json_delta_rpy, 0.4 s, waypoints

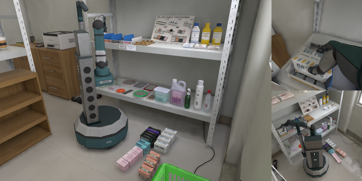R 199 497 1020, -32 44 -84, 83 56 -2, 51, tips 15 12 124, 21 79 126, 4 79 126. Base. Camera -311 -1660 1253, 36 84 -40, 92 -40 -1

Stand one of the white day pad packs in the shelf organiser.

{"arm": {"position": {"x": -1.7, "y": 1.4, "z": -7.2}, "rotation": {"roll": -0.2, "pitch": 0.0, "yaw": -0.1}, "grip": 0.53, "thumb": {"thumb_x": 0.4, "thumb_y": -0.9, "thumb_z": 0.4}, "index": {"index_x": 0.0, "index_y": 4.4, "index_z": 0.1}, "middle": {"middle_x": 0.0, "middle_y": 3.7, "middle_z": -0.4}}, "base": {"forward": 0.1, "left": 0.0, "turn_left": 0.0}}
